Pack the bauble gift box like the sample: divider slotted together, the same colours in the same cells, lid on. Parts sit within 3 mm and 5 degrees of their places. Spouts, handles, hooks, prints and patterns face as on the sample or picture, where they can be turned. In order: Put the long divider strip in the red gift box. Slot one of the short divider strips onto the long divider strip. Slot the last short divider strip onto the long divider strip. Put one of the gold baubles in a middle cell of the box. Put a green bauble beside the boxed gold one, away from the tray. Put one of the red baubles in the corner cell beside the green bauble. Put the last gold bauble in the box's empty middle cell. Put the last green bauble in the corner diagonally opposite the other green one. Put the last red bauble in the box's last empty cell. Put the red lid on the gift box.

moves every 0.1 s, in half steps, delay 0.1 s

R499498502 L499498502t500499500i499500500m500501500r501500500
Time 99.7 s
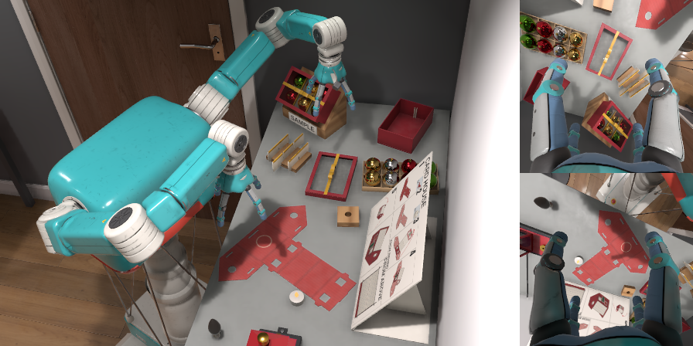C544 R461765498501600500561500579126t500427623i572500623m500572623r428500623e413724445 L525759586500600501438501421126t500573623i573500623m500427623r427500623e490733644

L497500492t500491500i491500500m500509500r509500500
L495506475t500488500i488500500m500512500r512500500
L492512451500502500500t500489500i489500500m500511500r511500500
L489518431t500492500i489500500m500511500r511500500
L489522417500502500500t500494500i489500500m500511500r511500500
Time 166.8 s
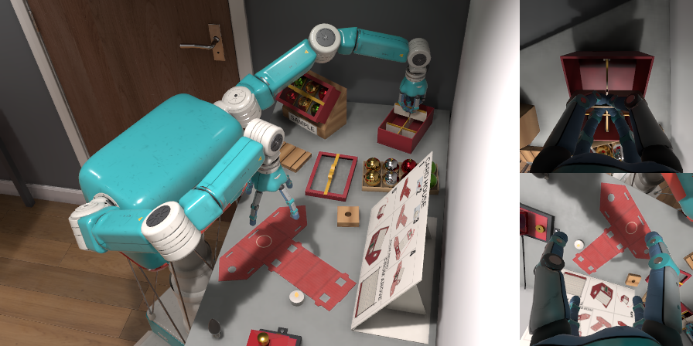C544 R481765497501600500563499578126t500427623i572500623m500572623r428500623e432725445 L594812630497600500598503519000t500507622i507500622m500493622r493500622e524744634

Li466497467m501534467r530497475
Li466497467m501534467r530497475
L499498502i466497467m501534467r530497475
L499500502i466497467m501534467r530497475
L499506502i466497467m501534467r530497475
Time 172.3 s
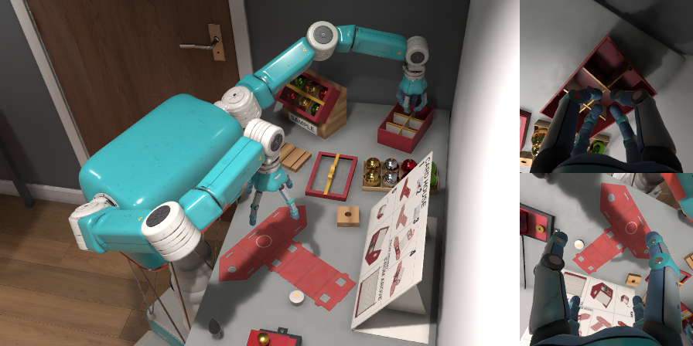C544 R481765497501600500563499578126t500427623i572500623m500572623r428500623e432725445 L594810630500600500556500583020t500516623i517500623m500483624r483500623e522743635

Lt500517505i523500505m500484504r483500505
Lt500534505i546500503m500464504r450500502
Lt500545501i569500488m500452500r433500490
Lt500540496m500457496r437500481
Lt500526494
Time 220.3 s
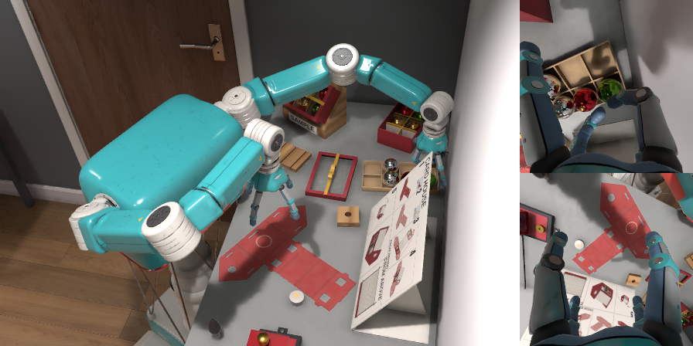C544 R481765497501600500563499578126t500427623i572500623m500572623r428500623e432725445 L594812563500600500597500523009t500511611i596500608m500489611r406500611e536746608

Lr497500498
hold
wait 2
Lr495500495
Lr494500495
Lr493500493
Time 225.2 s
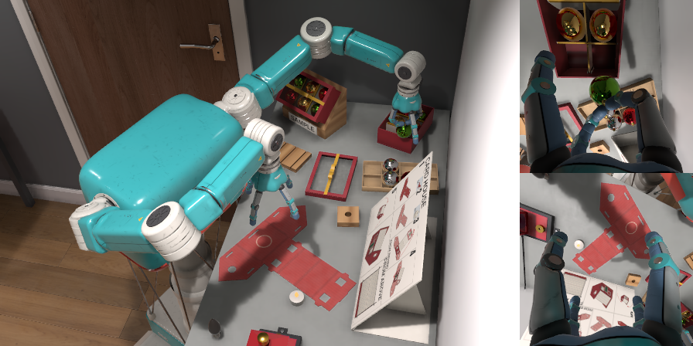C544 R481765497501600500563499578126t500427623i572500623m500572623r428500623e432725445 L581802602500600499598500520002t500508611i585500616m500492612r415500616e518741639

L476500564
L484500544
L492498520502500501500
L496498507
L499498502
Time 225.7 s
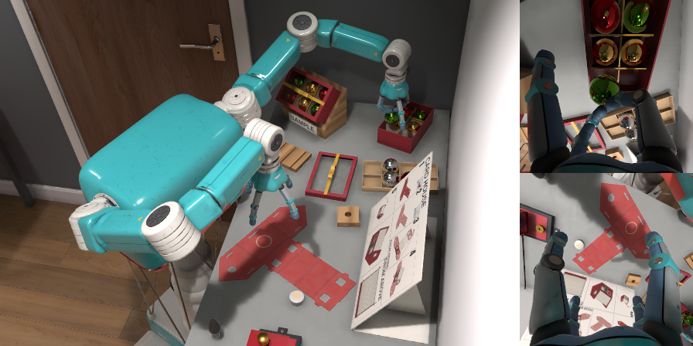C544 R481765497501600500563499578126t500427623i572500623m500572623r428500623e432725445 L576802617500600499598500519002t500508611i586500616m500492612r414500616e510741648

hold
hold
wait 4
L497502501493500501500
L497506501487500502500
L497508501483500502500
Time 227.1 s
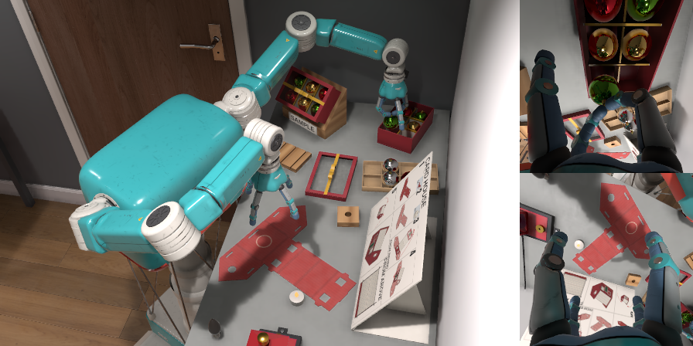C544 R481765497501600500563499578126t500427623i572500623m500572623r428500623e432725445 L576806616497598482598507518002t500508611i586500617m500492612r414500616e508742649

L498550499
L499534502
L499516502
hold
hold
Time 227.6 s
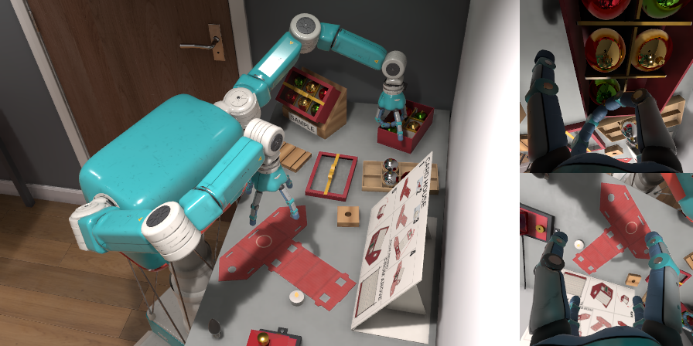C544 R481765497501600500563499578126t500427623i572500623m500572623r428500623e432725445 L575817616496598481598507518002t500508611i586500617m500492612r414500616e510743648

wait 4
L499500502
L499502502
L499502502
L500502500
hold
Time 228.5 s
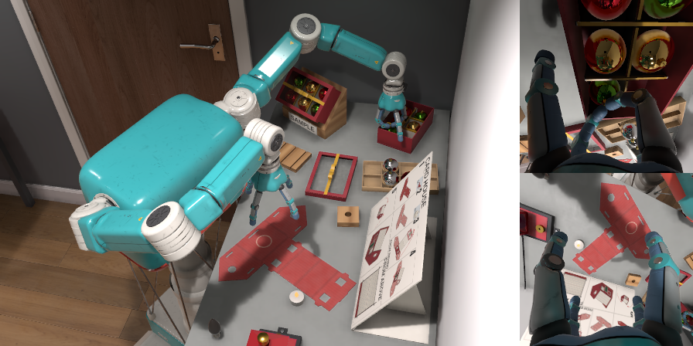C544 R481765497501600500563499578126t500427623i572500623m500572623r428500623e432725445 L575818616496598481598507518002t500508611i586500617m500492612r414500616e511743648

hold
L499498502
hold
Lt500499499m500503498
Lm500501500
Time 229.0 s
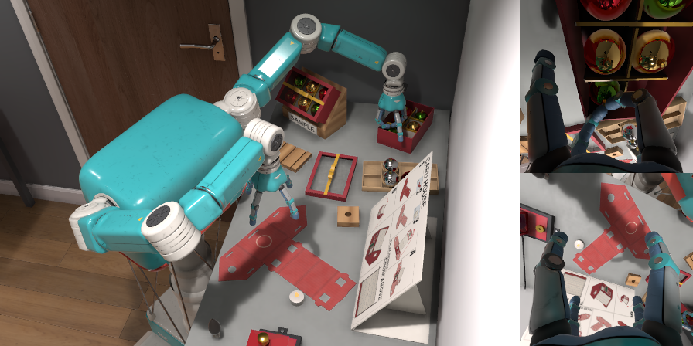C544 R481765497501600500563499578126t500427623i572500623m500572623r428500623e432725445 L576818616496598481598507518002t500508611i586500617m500492612r414500616e511743647

L499496502t500501500m500499500
Lt500502500m500497500
Lt500504500m500496500
Lt500503500i505500497r495500497
Li507500495m500498500r494500496
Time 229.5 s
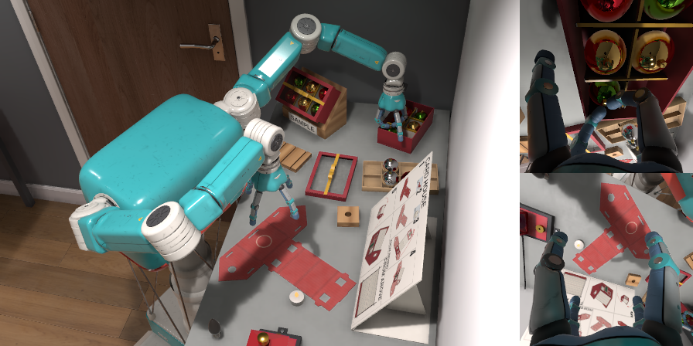C544 R481765497501600500563499578126t500427623i572500623m500572623r428500623e432725445 L576818616496598481598507518007t500510611i586500616m500490612r414500616e511743647

Li508500494r494500496
L498496499r494500496
L498494499r495500496
L500490500i503500497
L499484502r499500499
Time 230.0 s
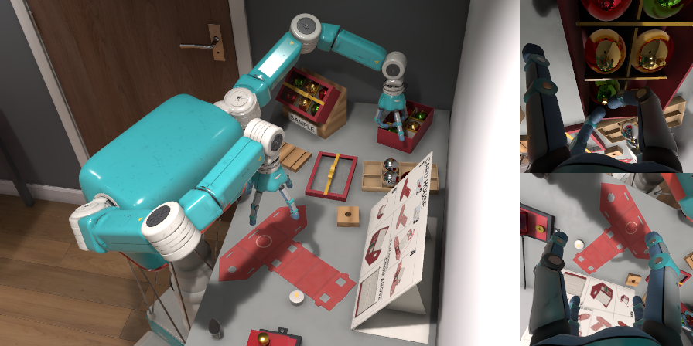C544 R481765497501600500563499578126t500427623i572500623m500572623r428500623e432725445 L576818616496598481598507518010t500511611i594500610m500488612r405500609e511743648

L499472502501506498500i502500498r497500497
L499460497501512498500r497500497
L501454476505520498500i502500498r497500497
L504456453506526497500r498500498
L508476425507530495500i503500497
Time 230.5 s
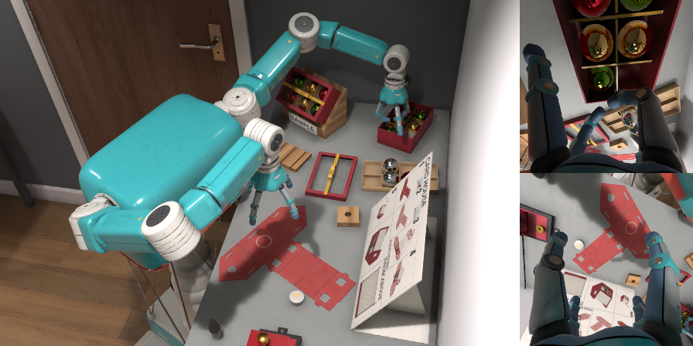C544 R481765497501600500563500578126t500427623i572500623m500572623r428500623e432725445 L576809613496599484600505507010t500511611i593500611m500488612r406500611e510742648

L510498408509532496500r498500498
L512508400509532496500i503500497e550498447
L511508397507532495500e549492440
L511506397507532495500i503500497r498500498
L509508401509530496500
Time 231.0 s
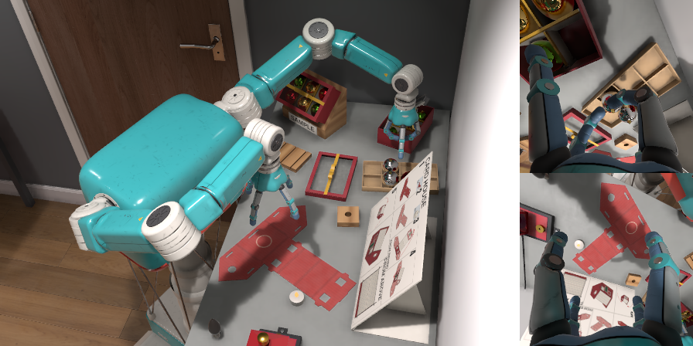C544 R481765497501600500563500578126t500427623i572500623m500572623r428500623e432725445 L579809587497600492597501477010t500511611i593500612m500488612r407500612e521741636

L511508406507528495500r498500498
L509506414506526497500r498500498
L506504433505522496500r498500498
L503504456504516497500r498500498
L501500480
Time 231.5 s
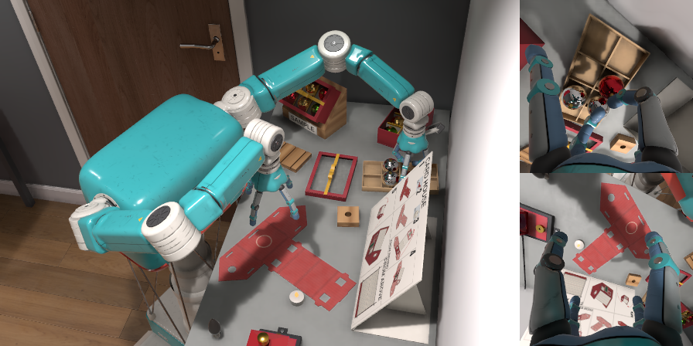C544 R481765497501600500563499578126t500427623i572500623m500572623r428500623e432725445 L581812565500600499589500455010t500511611i593500612m500488612r409500613e531742619

hold
L498496499
Lr496500497
hold
L499498502
Lr497500497
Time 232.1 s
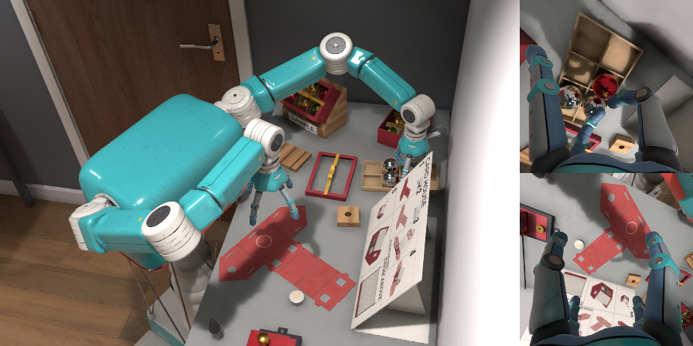C544 R481765497501600500563499578126t500427623i572500623m500572623r428500623e432725445 L581812563499600500588500453010t500511611i593500612m500488612r408500612e532742616

Lr497500497
Lr497500497
Lr498500498
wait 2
L497510501t500502501m500498500r498500498
L496522503r496500496
L496526503
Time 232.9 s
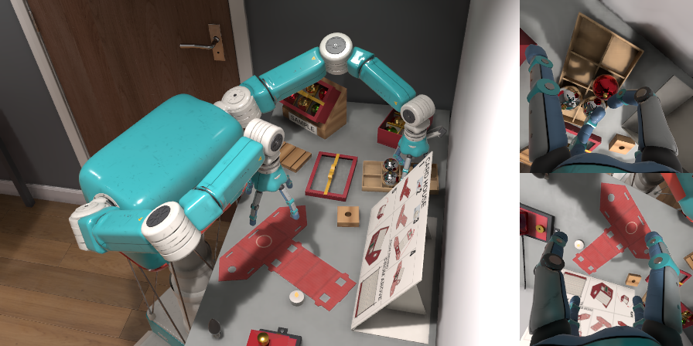C544 R481765497501600500563499578126t500427623i572500623m500572623r428500623e432725445 L581814563499600500588500453011t500512611i593500612m500488612r409500613e533743616

L499524502t500501500
L499520502
L499512502
L497504501
hold
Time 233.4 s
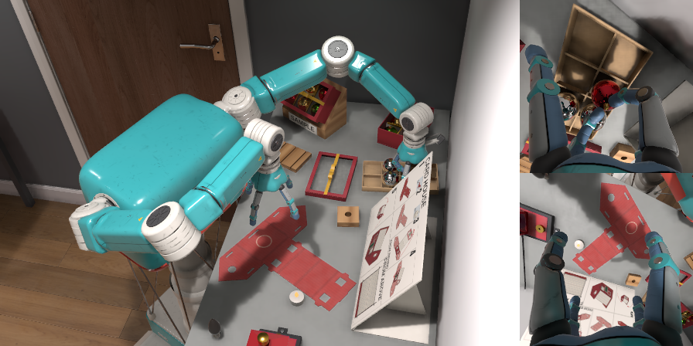C544 R481765497501600500563499578126t500427623i572500623m500572623r428500623e432725445 L581819564499600500588500453014t500513611i593500612m500486612r408500612e533745616

hold
hold
Lt500495500m500506500
hold
Lt500495500
Lt500495500m500506499
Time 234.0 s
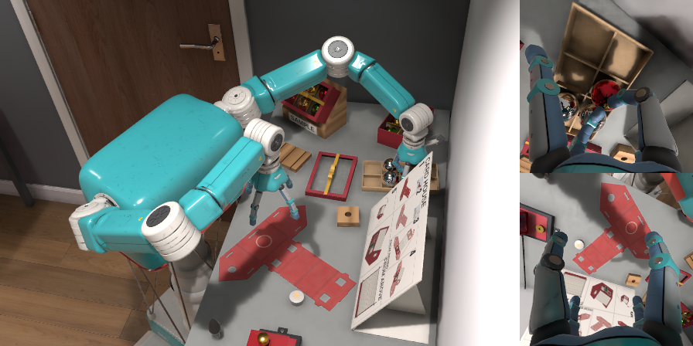C544 R481765497501600500563499578126t500427623i572500623m500572623r428500623e432725445 L581819564499600500588500453007t500510611i593500612m500490612r408500612e533745616

Lt500499499m500502498
L499500502t500498498i502500498m500505496r497500498
Lt500497496i499500501m500507494r501500501
Li496500503r504500503
L500494500t500496498i495500504m500507496r506500504
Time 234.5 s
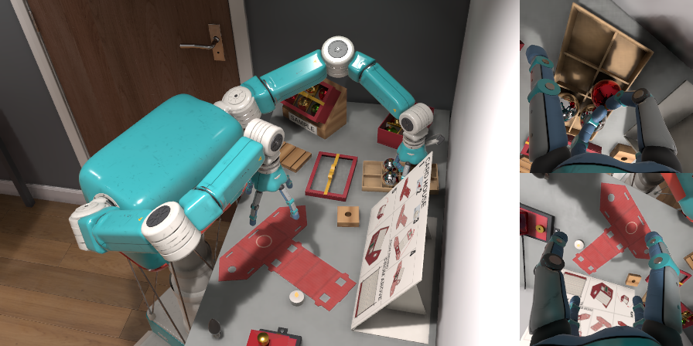C544 R481765497501600500563499578126t500427623i572500623m500572623r428500623e432725445 L581820564499600500588500453003t500508611i592500612m500492611r407500612e533745616

L500484500i495500503r506500504
L498468499i495500503r506500504
L497454501m500506496r506500504
L499436506t500496497i495500503r506500503
L501418516i494500503r505500503
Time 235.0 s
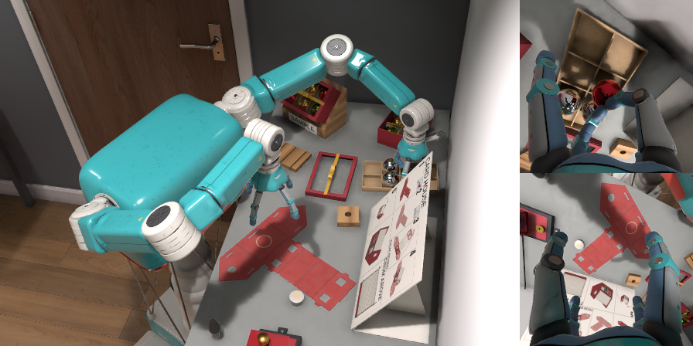C544 R481765497501600500563499578126t500427623i572500623m500572623r428500623e432725445 L581814564500600500588500453003t500508611i585500617m500492611r416500618e533743616

L502426530500508500500e483474520
L505456550500520500500i496500502r504500502
L508484563500532500500i496500502r503500501
L509496565500536500500
L508498563500538500500i497500501r502500501
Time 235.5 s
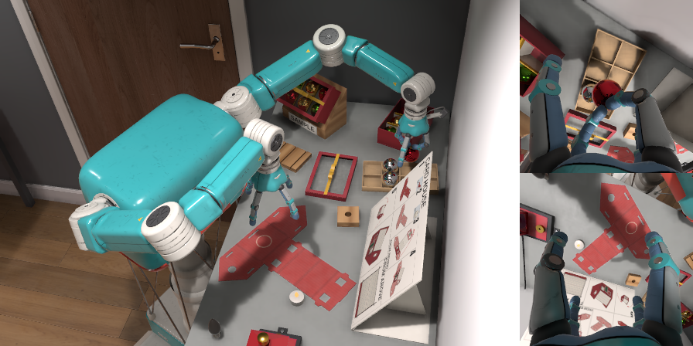C544 R481765497501600500563499578126t500427623i572500623m500572623r428500623e432725445 L582800574500600500581500441003t500508611i578500621m500492611r422500621e528739623

L506500562502538501500
L506502562502538501500
L506502562500538500500
L508502563500538500500
L508502563500538500500
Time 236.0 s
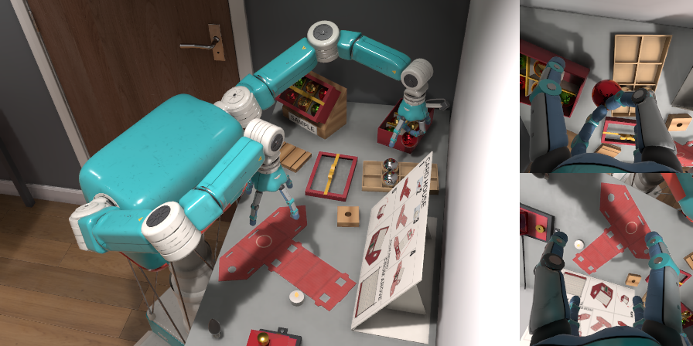C544 R481765497501600500563499578126t500427623i572500623m500572623r428500623e432725445 L585801590499600500555500417003t500508611i575500622m500492611r424500622e524740631

L507502560500538500500
L505500559500536500500
L504500549500532500500
L504500536501522498500
L502498522501514498500
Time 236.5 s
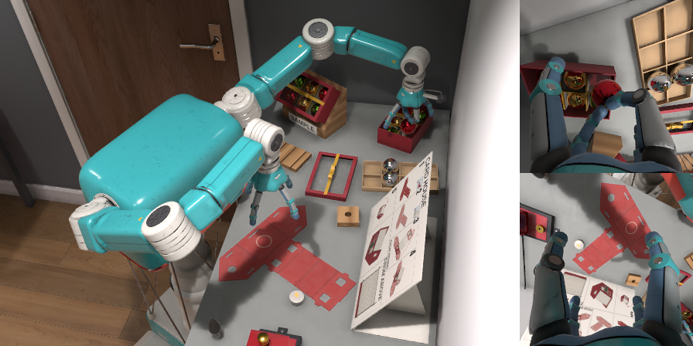C544 R481765497501600500563499578126t500427623i572500623m500572623r428500623e432725445 L587802606499600500525500403003t500508611i575500622m500492611r424500622e521742636

hold
hold
hold
hold
L499498502
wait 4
L499516502498500499500
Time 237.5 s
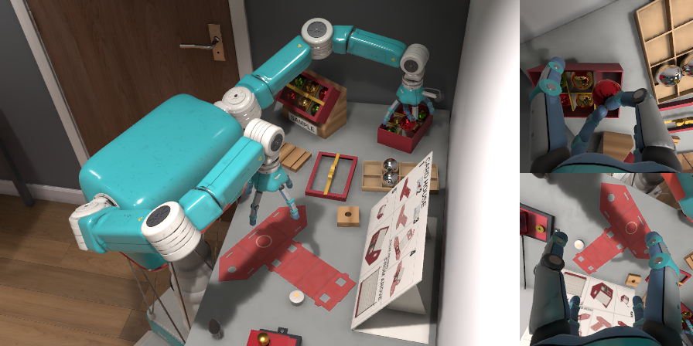C544 R481765497501600500563499578126t500427623i572500623m500572623r428500623e432725445 L587802609500600500519500402003t500508611i575500622m500492611r424500622e520742637

L500536504
L500552504498500499500
L499560502
L497550501
L497534501
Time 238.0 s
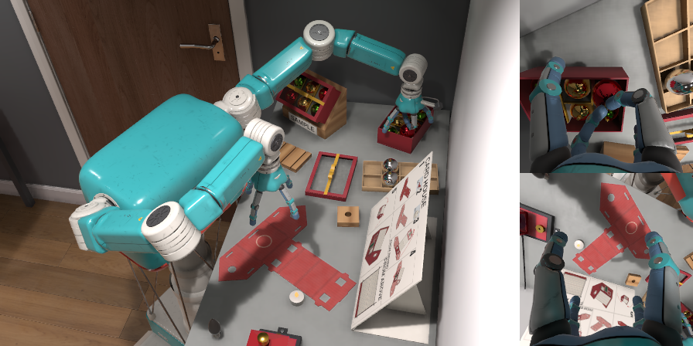C544 R481765497501600500563499578126t500427623i572500623m500572623r428500623e432725445 L588813609500600499519499402003t500508611i575500622m500492611r424500622e521744637

L498516499
hold
hold
L499496502
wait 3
L499500502
L499502502
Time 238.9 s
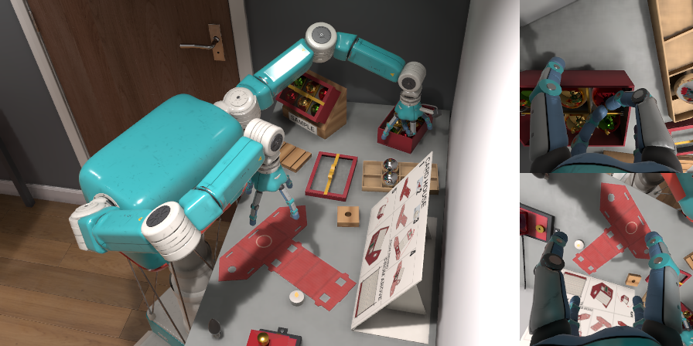C544 R481765497501600500563499578126t500427623i572500623m500572623r428500623e432725445 L587818609500600499519499402003t500508611i575500622m500492611r424500622e522745637

L499504502
hold
hold
L498498499
hold
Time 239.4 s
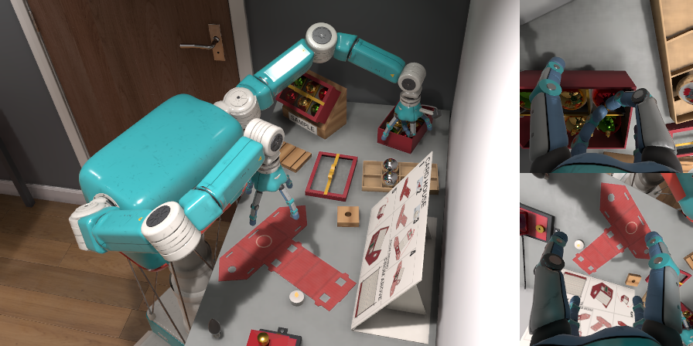C544 R481765497501600500563499578126t500427623i572500623m500572623r428500623e432725445 L587819610500600499519499402003t500508611i575500622m500492611r424500622e522745637

hold
Lt500497497m500504497
L499496502t500499499m500502499
Lt500501500m500499500
Lt500502500m500498500
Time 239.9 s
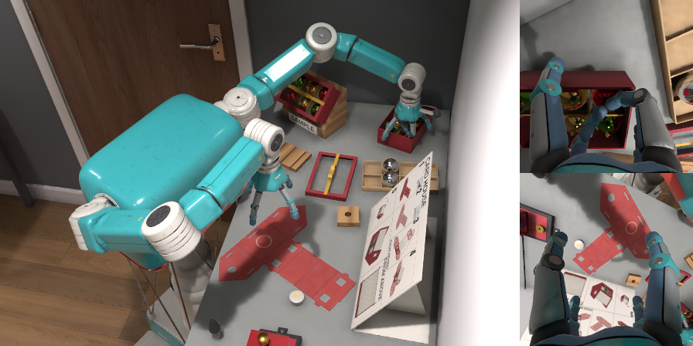C544 R481765497501600500563499578126t500427623i572500623m500572623r428500623e432725445 L587819609500600499519499402003t500508611i575500622m500492611r424500622e522745637

Lt500503500m500497500
hold
Lt500501500i504500498r496500498
Li511500494r489500494
Li512500494r486500491
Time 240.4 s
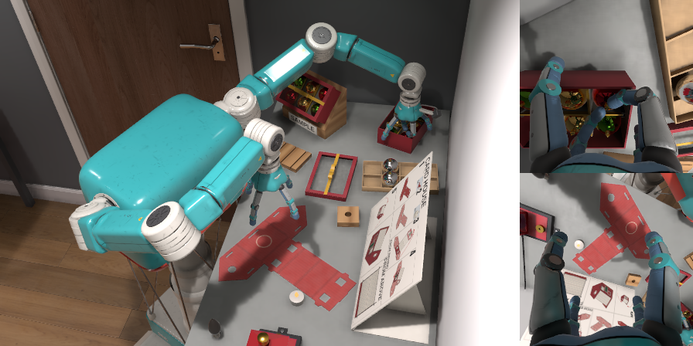C544 R481765497501600500563499578126t500427623i572500623m500572623r428500623e432725445 L587819610500600499519499402009t500511611i577500621m500489611r423500621e522745637

L500496500i514500491r486500491
Li512500492r490500492
Li509500493r492500494
hold
hold
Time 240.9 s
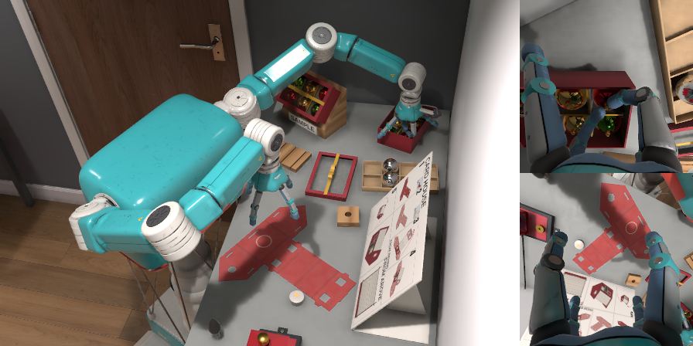C544 R481765497501600500563499578126t500427623i572500623m500572623r428500623e432725445 L588819609500600499519499402009t500511611i595500610m500489612r407500611e522745637

L497496501i502500498r498500498
L497492501i502500498
L499488502r499500499
L499486502i503500497r498500498
L499478502
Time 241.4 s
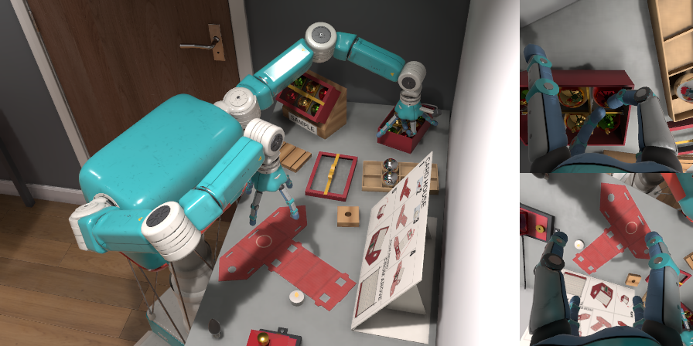C544 R481765497501600500563499578126t500427623i572500623m500572623r428500623e432725445 L587818610500600499519499402009t500511611i593500611m500489612r406500610e522745637

L498468499502500501500
L498466499
L499468502
L499480502
hold
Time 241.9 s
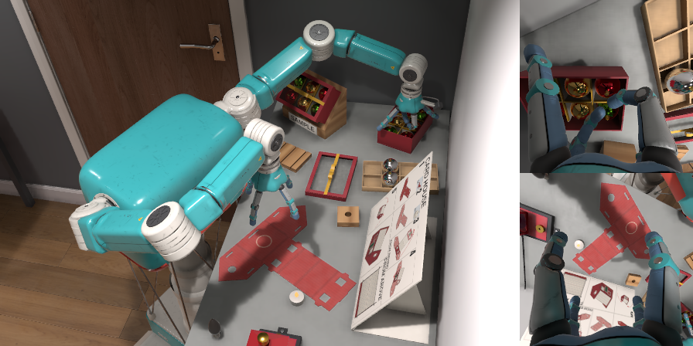C544 R481765497501600500563499578126t500427623i572500623m500572623r428500623e432725445 L587810609500600500519500402009t500511611i593500611m500489612r406500610e521743637

hold
Lt500501501i502500498
Lt500508506i499500500m500493505r501500500
Lt500526514i492500506m500474514r508500506
Lt500545514i485500509m500454514r516500510
Lt500550507i483500509m500451508r518500510
Lt500537499i488500505m500460499r513500506
